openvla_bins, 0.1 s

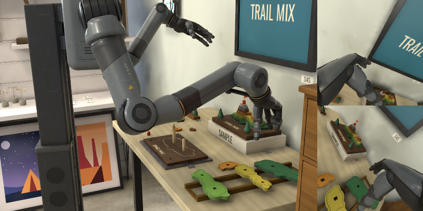R 342 82 1190, 9 97 23, 68 -23 70, 96, tips 17 -11 122, 29 104 124, 6 105 125, -13 40 67. L 193 -302 1651, 53 68 -50, -72 5 -70, 96, tips 17 13 122, 29 -106 123, 6 -107 125, -18 -107 121. Base. Camera 566, -3 -96 -27

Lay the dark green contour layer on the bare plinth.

131 128 129 128 128 128 243 128 129 129 128 127 128 128 128 128 128 128 128 128 128 128 128 128 128 255 128 128 128 128 128 128 128 128 128 128 128 128 128 128 128
